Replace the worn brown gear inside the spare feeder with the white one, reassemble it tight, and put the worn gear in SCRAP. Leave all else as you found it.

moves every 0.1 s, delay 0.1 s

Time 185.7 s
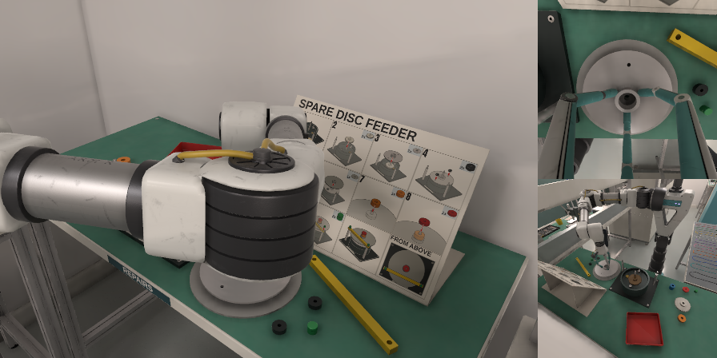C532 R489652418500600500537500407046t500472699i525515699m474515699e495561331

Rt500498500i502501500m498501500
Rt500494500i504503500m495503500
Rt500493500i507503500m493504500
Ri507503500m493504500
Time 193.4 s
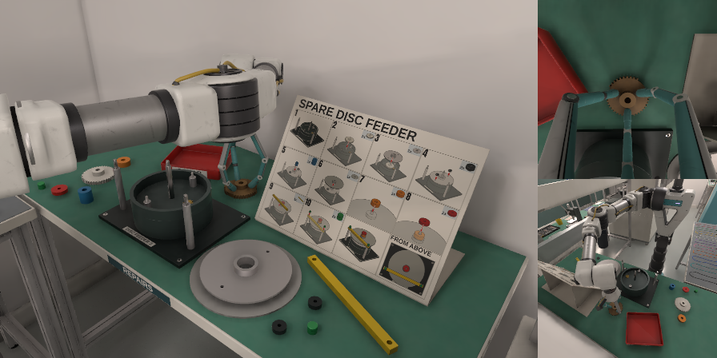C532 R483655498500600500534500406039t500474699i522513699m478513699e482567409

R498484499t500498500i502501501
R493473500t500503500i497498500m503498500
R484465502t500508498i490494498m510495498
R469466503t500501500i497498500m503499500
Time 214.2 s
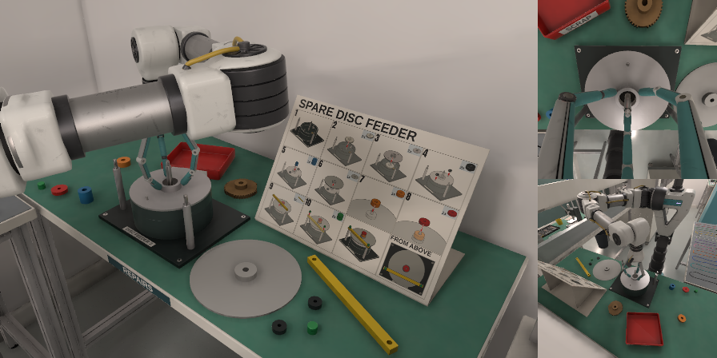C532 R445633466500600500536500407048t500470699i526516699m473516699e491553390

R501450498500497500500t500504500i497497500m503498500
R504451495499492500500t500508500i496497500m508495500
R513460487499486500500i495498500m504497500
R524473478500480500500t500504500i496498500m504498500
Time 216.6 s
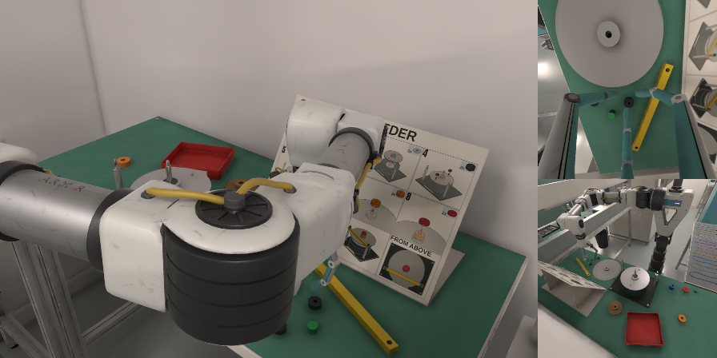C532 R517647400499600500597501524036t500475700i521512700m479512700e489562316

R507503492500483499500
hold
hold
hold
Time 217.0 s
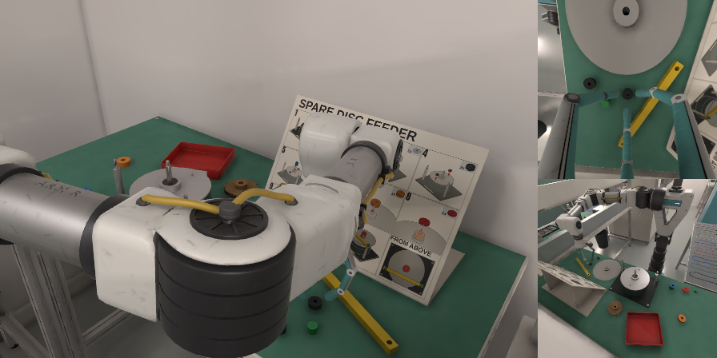C532 R521649397500600500589500545036t500475700i521512700m479512700e488563314

hold
R498505500
R498511500
R498516500
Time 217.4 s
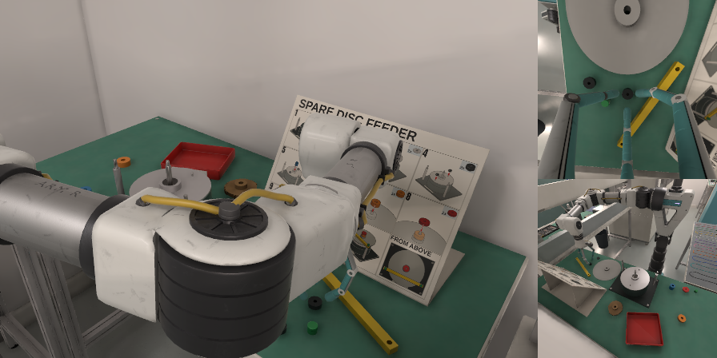C532 R521649397500600500589500545036t500475700i521512700m479512700e488563314

R499517501
R498515500e502501505
R498511500t500503500i497499500m503499500e501498502
R498506500t500505500i495497500m505497500e501499503
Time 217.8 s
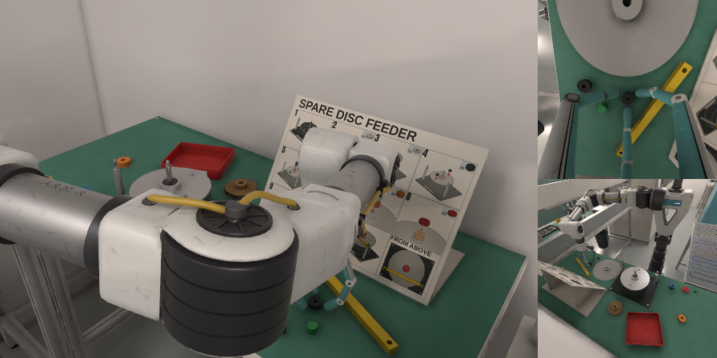C532 R521655397500600500589500545036t500475700i521512700m479512700e489564315

R499504500t500505500
Rt500505500i496497500m505497500
Rt500505500i496498500m504498500
Rt500504499i494497498m506497498
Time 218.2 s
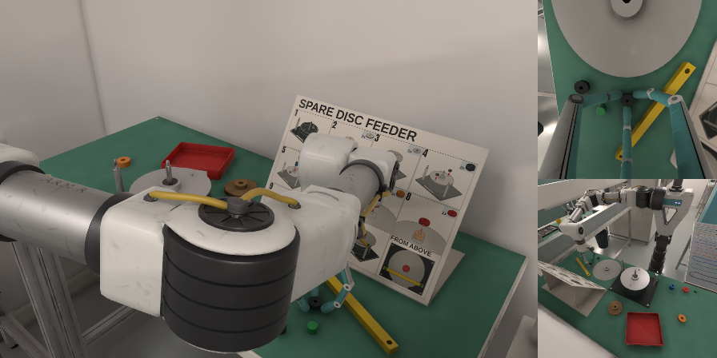C532 R521657397500600500589500545024t500482700i516509700m484509700e489563316

Rt500509497i487493495m513493495
Rt500514495i481489492m520489492
Rt500514495
R498496500500497500500i483489493m518489493
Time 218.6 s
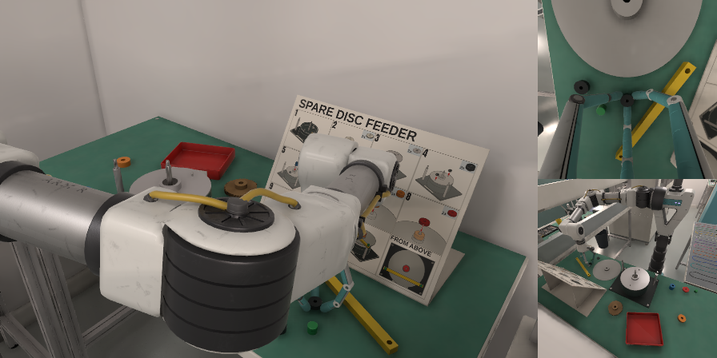C532 R521657397500600500589500545020t500484699i514509699m486508699e489563316

R498492500500493500500
R496486503500490500500
R493479507500488500500
R485475517500487500500
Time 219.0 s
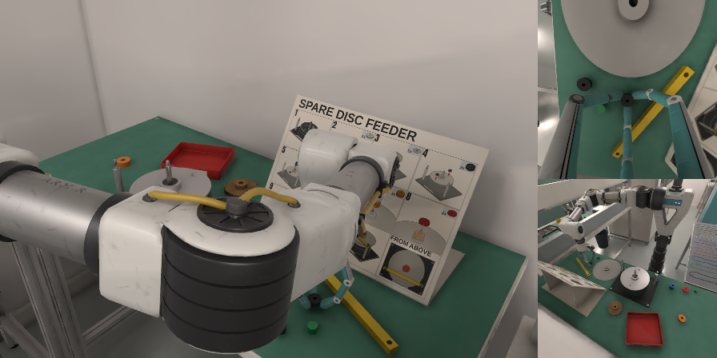C532 R520655397500600500585500552019t500484699i514508699m487508699e489563316

R474474529500486500500
R465476540499486500500
R460477548499487500500
R458479550500487500500m517488493
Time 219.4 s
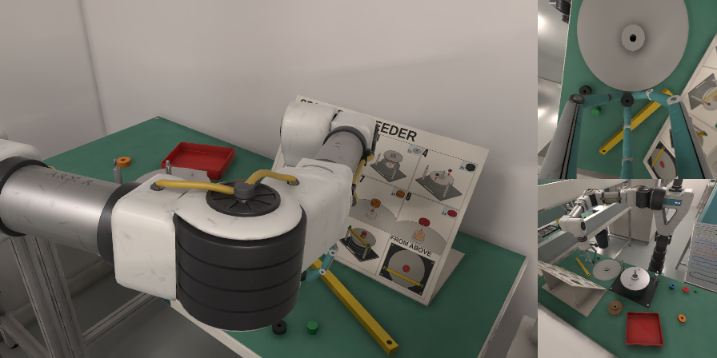C532 R512647407500600500576500565019t500484699i514508699m487508699e491562320

R457480551500487500500e512492542
R457480550500487500500e511493544
R457479551500487500500e509492547
R457480551500487500500e507492549
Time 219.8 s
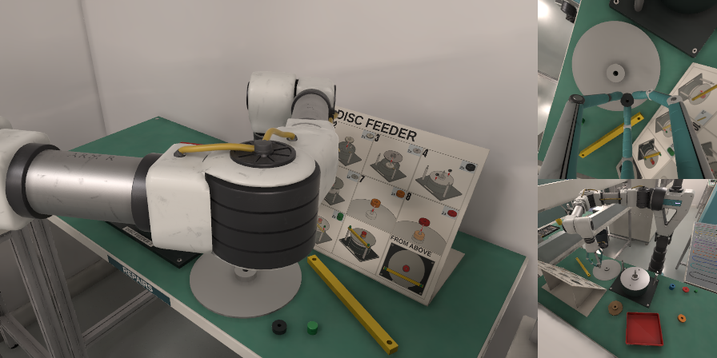C532 R499641424500600500566500575019t500484699i514508699m486508699e495560334

R456479551501486501500
R456481550501486501500
R457480551501487500500i483488493m516487493
R457480551500487500500
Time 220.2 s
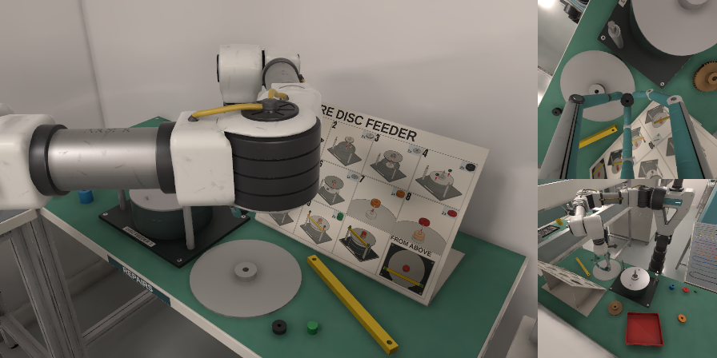C532 R485634442499600500553500585019t500484699i514508699m486508699e498557352

R456480551500487500500
R457480551500487500500
R457480550501487500500e488489556
R458483549501487500500
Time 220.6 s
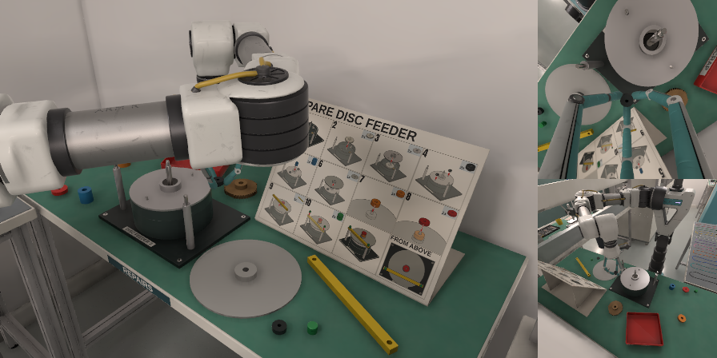C532 R471628459499600500539501592019t500483699i514508699m486507699e496555372

R460489546501487500500
R465499540500487500500
R472509531501486500500
R481516520501487500500
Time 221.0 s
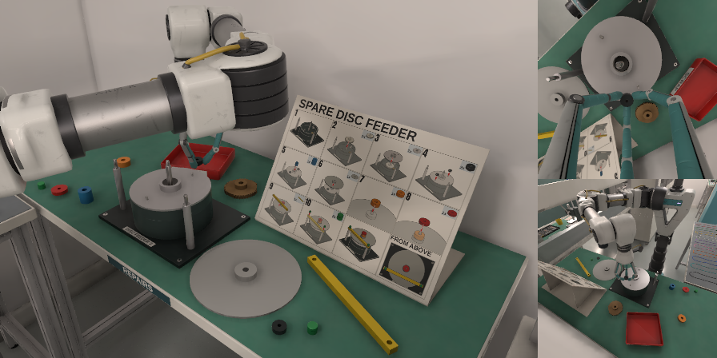C532 R459625474499600499525501597019t500483699i514508699m486507699e491552390

R489517511501490500500
R495513505501493500500i485488493
R498508502
R498504500
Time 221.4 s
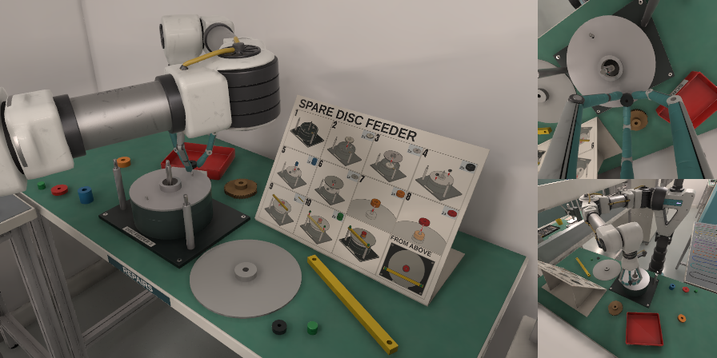C532 R456631479499600500514500599019t500483699i514508699m486507699e489555396

hold
hold
hold
R499500500499500499500
R499502500
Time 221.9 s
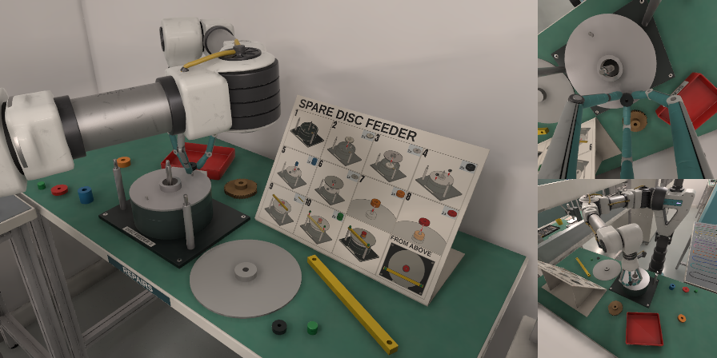C532 R456632479499600501513500599019t500483699i514507699m486507699e489556396

R499506500
R498509500
hold
R498503500
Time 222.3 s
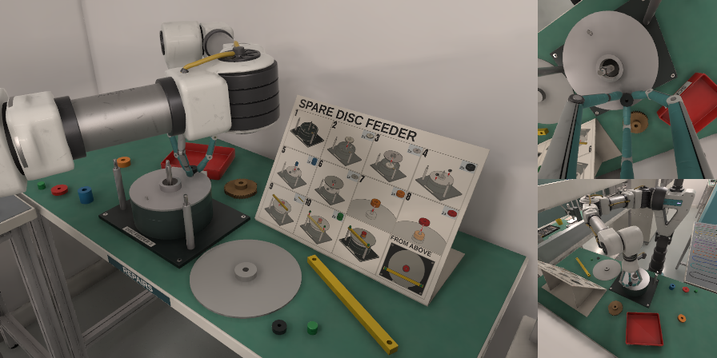C532 R456634479500600499513501599019t500483699i514507699m486507699e489557397

hold
hold
R499500499500523500500
R499500499500546500500
R498500499500564500500e501499498
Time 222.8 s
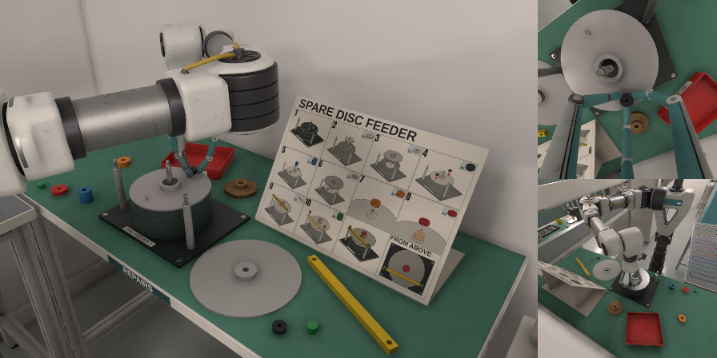C532 R456634479500600500518500598019t500483699i514507699m486507699e489557397

R498499500500570500500
R498499500500572500500
R498499500500572500500
R498499500500572500500
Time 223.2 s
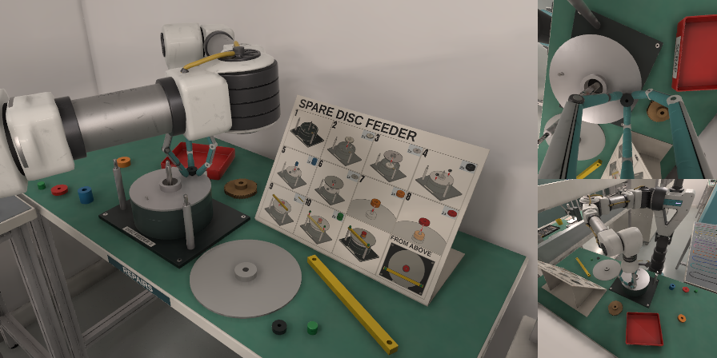C532 R456634479500600500581500559019t500483699i514507699m486508699e489556396

R498499500500573500500e501496497
R498499500500573499500t500514495m516486493
R497499500500573499500
R497499500500572499500
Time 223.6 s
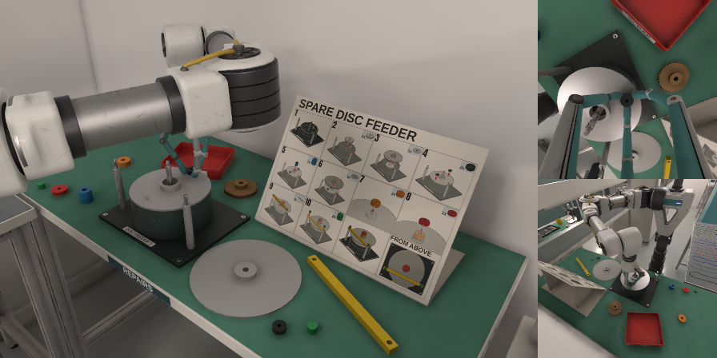C532 R456634478499600500598500479019t500483699i514507699m486508699e489555396

R498499500501572500500
R498499500501572500500
R498499501500573500500
R498499501500573500500e500498500
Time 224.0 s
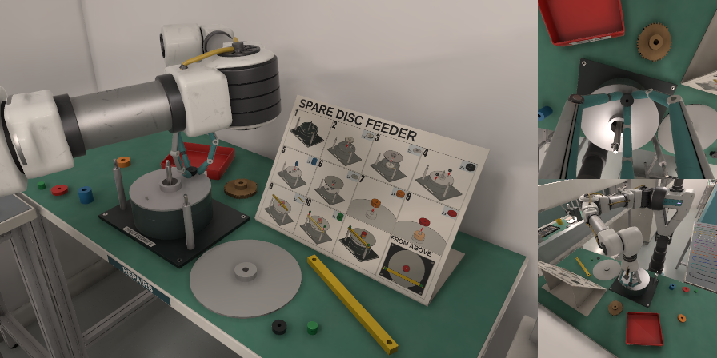C532 R456634478500600500559500419019t500484698i514507699m486508699e489555396

R498499501500573500500
R499499501500573499500
R499499501500573500500
R499499501500572500500e500495499
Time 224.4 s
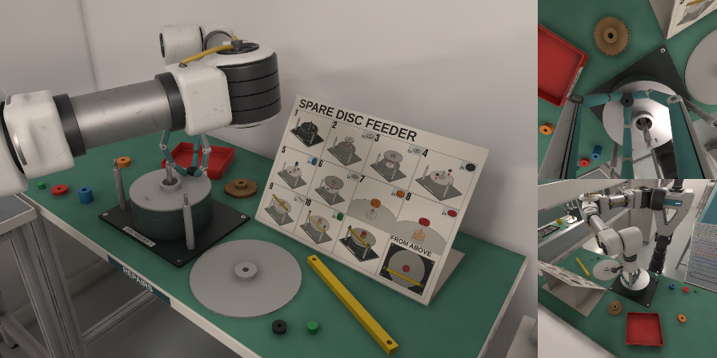C532 R456634478500600500469500405019t500484698i514507699m486508699e489554396

R499499500500572500500
R499499500500573499500
R499499500500573499500m515485493
R500499500500573500500
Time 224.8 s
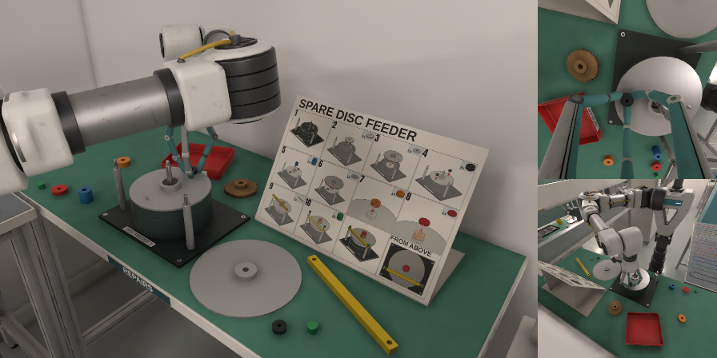C532 R455635478500600500409500459019t500483698i514507699m487507699e488552396

R500499500500572500500
R500499500500573500500
R500499500500571500500t500510497i488492496m511489495e500495499
R499499499500561500500t500503499i496497499m504496499
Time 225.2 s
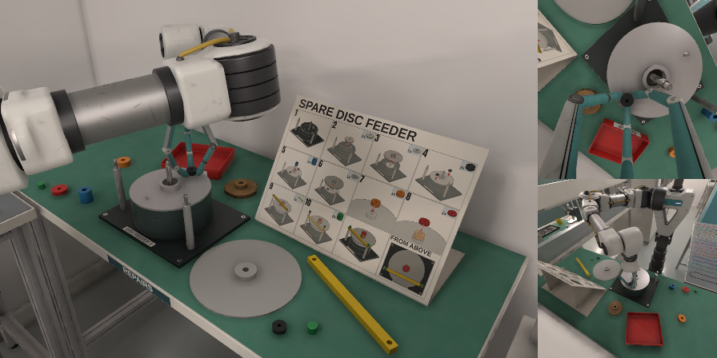C532 R455635479500600500405500530019t500483698i514507699m486507699e488552396

R499499499500548500500t500499500i501500500m499500500
R499499499500530500500t500499500i501500500m499500500
Rt500498500i501501500m498500500
Rt500498500i501501500m498500500
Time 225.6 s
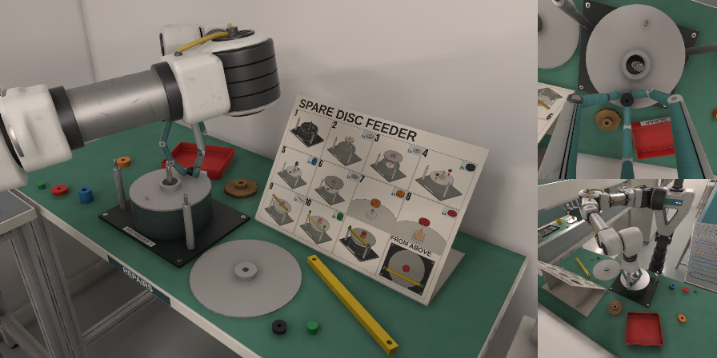C532 R456634479500600500444500583023t500482699i516508699m485509699e488550396

Rt500496500i503502500m496501500
Rt500498500
Rt500498500i503502500m497502500
R498499500500487500500t500500501i500501500m500501500
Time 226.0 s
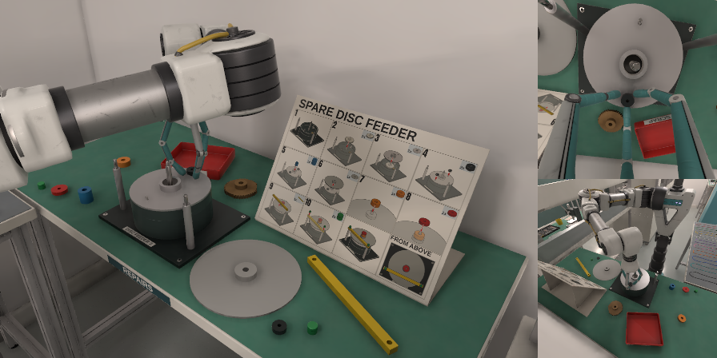C532 R456635478500600500451500587030t500478699i519510699m481510699e488550396

R498499500500465500500m500501500
R498499500500445500500
R499499500500434500500
R499499499500429499500i500501500
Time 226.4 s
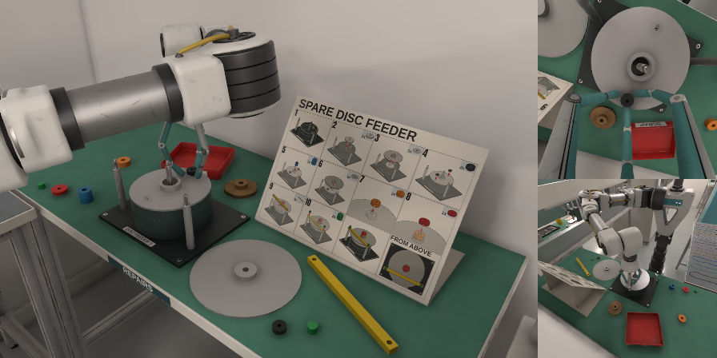C532 R456635479500600500427500568031t500478700i519511699m481511700e488551396

R499499499500428499500
R498498500500427499500e500503501
R498499500500428500500
R498499500500427500500
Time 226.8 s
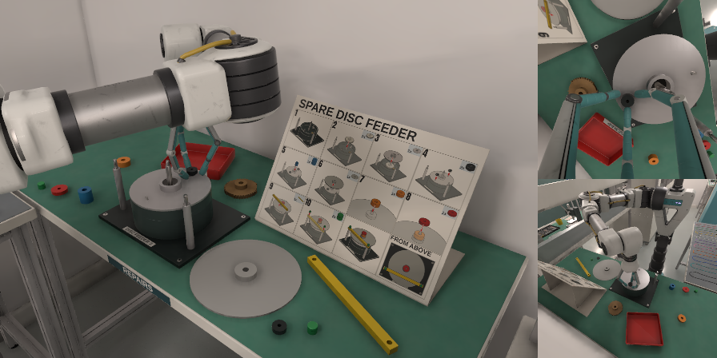C532 R456635478500600500400500493031t500478700i519511699m481511700e489553396

R499499500500427500500
R499499499500427500500e501502498
R498499499500428500500
R498499500500428500500
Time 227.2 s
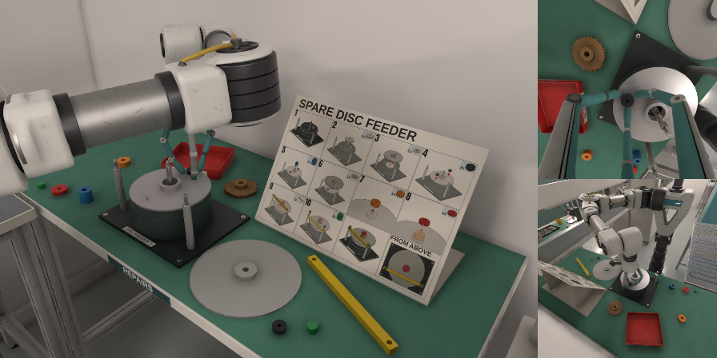C532 R456635478500600500439500421032t500478700i519512699m481511700e489554396

R498499500500428500500
R499499500500427500500
R499498500501427500500
R499499500501427500500
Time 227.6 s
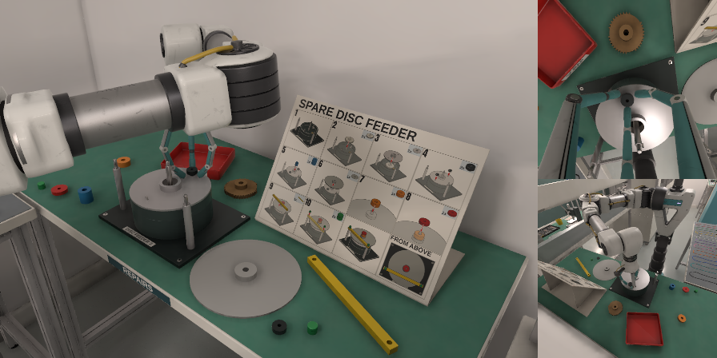C532 R456635478500600500518500402032t500478700i519512699m481511700e489555396

R498499500500427500500e501501498
R498499500500428500500
R498499500500428500500
R499498500500428500500
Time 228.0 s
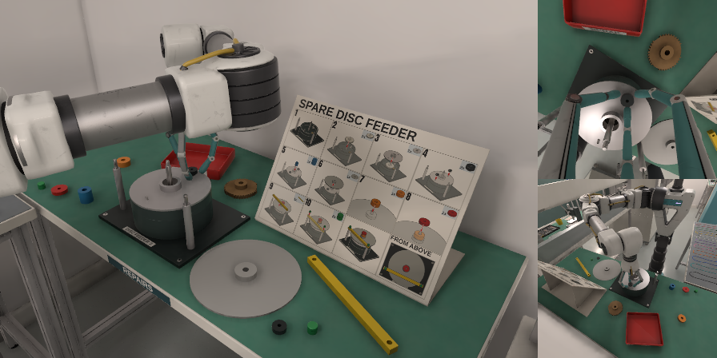C532 R456635478500600500585500447031t500478700i519512699m481511699e489555396

R499499499500427500500
R499499499500427500500
R499499500500427500500e500501500
R499499500500427500500
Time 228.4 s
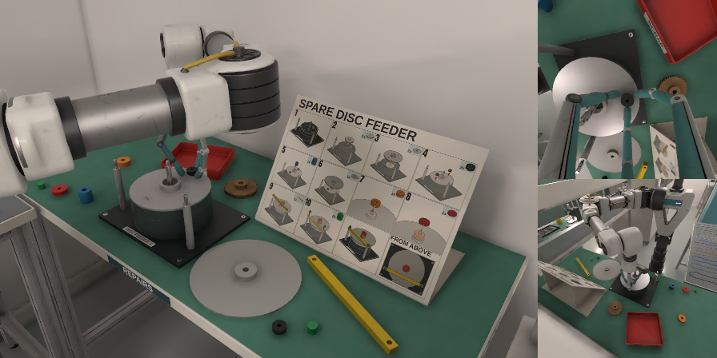C532 R456635478500600500596500528031t500478700i519512699m481511699e489557396

R498499500500428500500
R498499500500434500500t500505500i497497500m504497500
R498499500500445500500
R499498500500461500500t500505500i496498500m504498500
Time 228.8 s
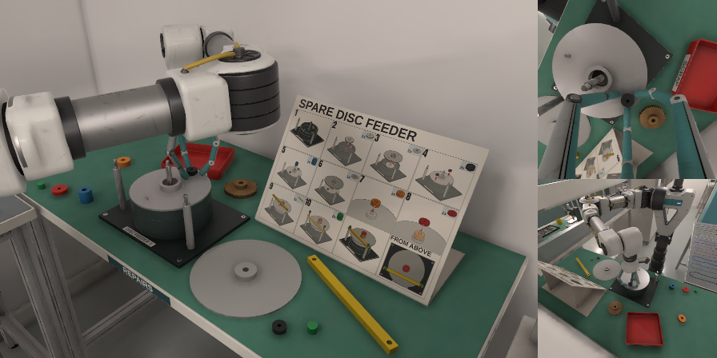C532 R456635478500600500545500589030t500479700i518511699m481511699e489557396

R499499500500478500500t500503500i496498500m504498500
Rt500505498i495497498m507497498
Rt500509497i490493496m512494496
Rt500511496i488491495m514493495
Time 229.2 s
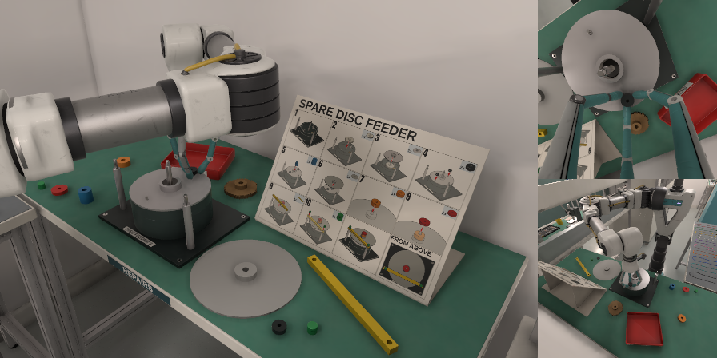C532 R456635478500600500512500599022t500483700i515509700m484508700e489557396

Ri488491495
R498498500500504500500t500511496m513492495
R498498500500523500500i487491495m513492494
R498498500500545500500t500511496m514491494
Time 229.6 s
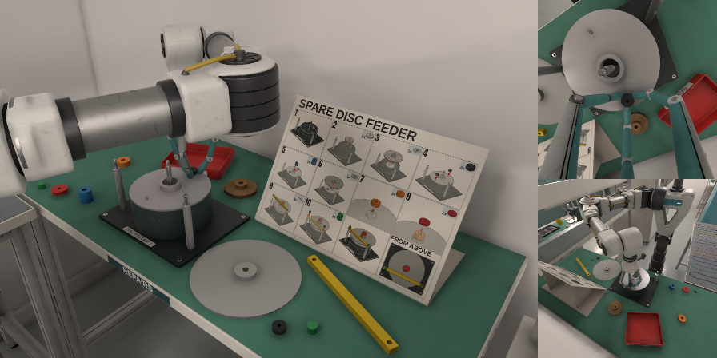C532 R456635478500600500512500599020t500484699i514509699m486508699e489557396

R498498500500562500500t500512496e500497500
R498498500500570499500i486491494
R498498500500572499500i485491494m514490494
R498498500500573500500t500514495i483490493m515488493
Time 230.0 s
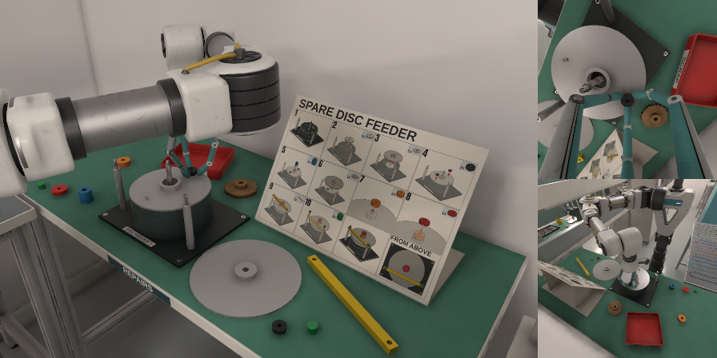C532 R456635478500600500567501575020t500484699i515508699m486509699e489557396

R498498500500573500500m516488493
R498498500500573500500
R498498500500572500500m516488493e500497500
R498498500500572499500
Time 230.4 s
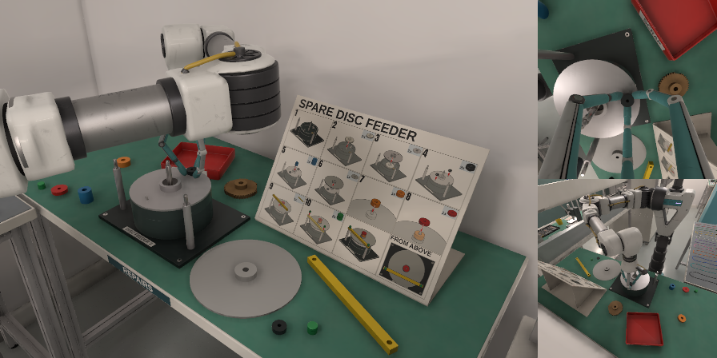C532 R456635478499600500599501511020t500484699i514508699m486508699e489557396

R499498500500573499500
R499498500500573499500
R499498500500573500500
R499498500500573500500m515487493e501497497
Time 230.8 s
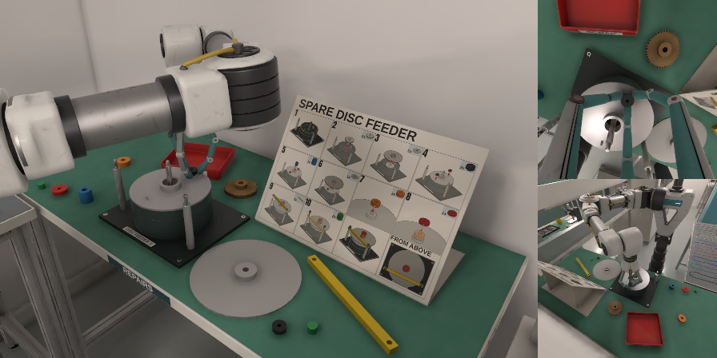C532 R456635478500600500567500426019t500484699i514508699m486508699e489555396

R499498500500573500500
R499498500500573499500
R499498500500572499500
R499498500500572499500
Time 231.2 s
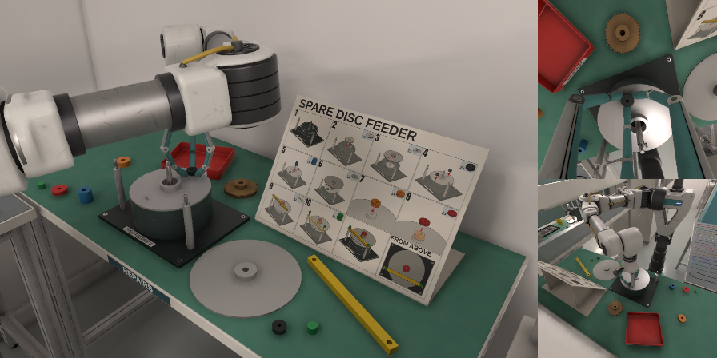C532 R456635478500600500490500401020t500484699i514508699m486508699e489554396

R499498500500573500500e500495499
R499498500500573500500
R499498499500573500500
R499498499500573500500
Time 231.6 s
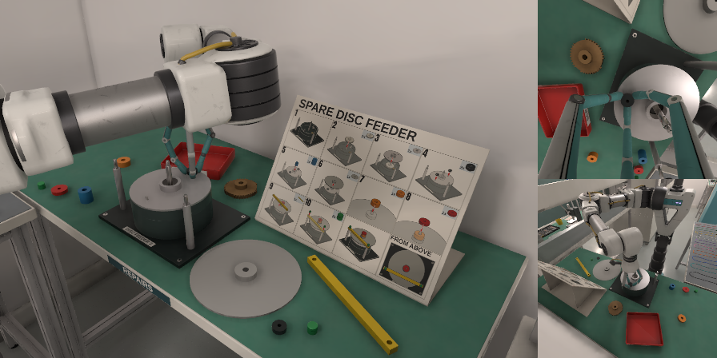C532 R456635479500600500419500441020t500484699i514509699m486508699e488553396

R499498499500573500500
R499498500500573500500i484488494m516486493
R498498500500572500500
R498498500500570500500t500510497i488491495m512489495e499496502
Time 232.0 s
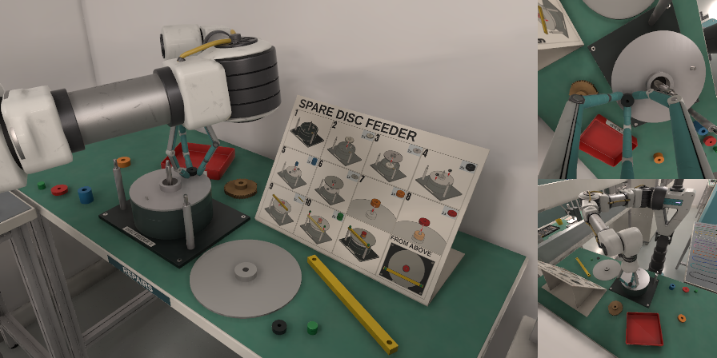C532 R456635478500600500402500520020t500484699i514509699m486508699e488552396

R499498499500561500500t500504499i496497498m504496498
R499498499499548500500t500500499i500501500m499501500
R499498499499530500500t500499500i501501500m499501500
R498499499500515500500t500498500i501501500m498500500
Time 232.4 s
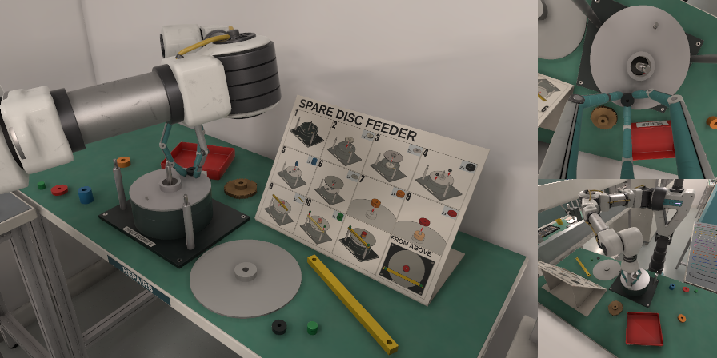C532 R456635478500600500440500580022t500483699i516509699m485509699e488551396

R498499500t500498500i501502500m498500500
Rt500496500i503503500m495502500
Rt500495500
Rt500496501i503501500
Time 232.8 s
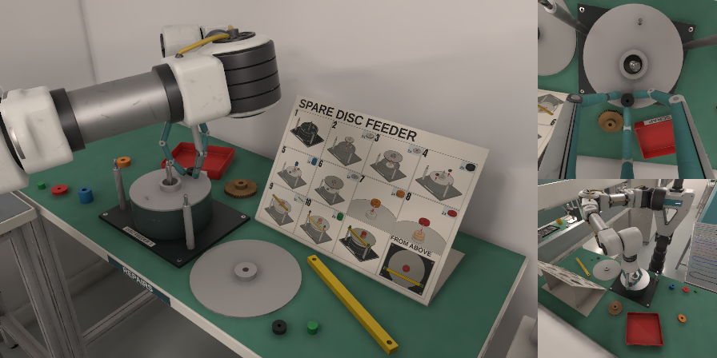C532 R456635478500600500451500587026t500481699i517510699m483510699e488551396

R498499500500487500500t500500501i501500500m501500500
R498499500500465500500
R499499500500445500500t500501500
R499499499500434499500
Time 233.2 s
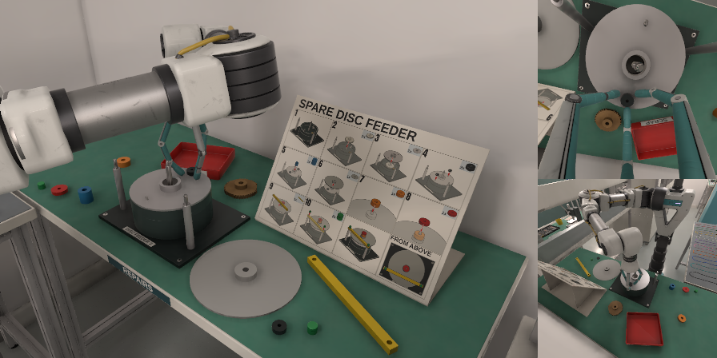C532 R456635479500600500439500580032t500478700i520512699m480511699e488551396

R499499499500429499500e501502498
R498499500500428499500
R498498500500427500500
R498499499500427500500
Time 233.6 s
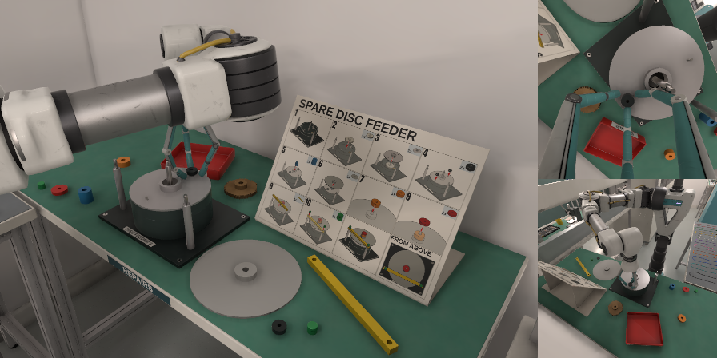C532 R456635478500600500403500524032t500478700i519512699m481511699e488552396

R499499500500427500500
R499499500500428500500
R498499500500428500500
R498499500500428500500e501501498
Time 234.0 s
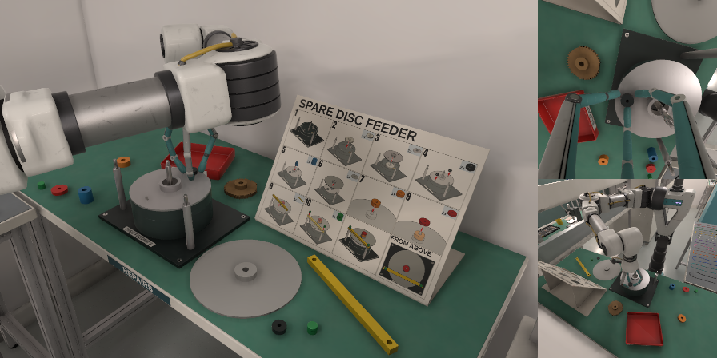C532 R456635478500600500424500435032t500478700i519511699m481511699e489554396

R499499500500427500500
R499499500501427500500
R498498500501427500500
R499499499500428500500
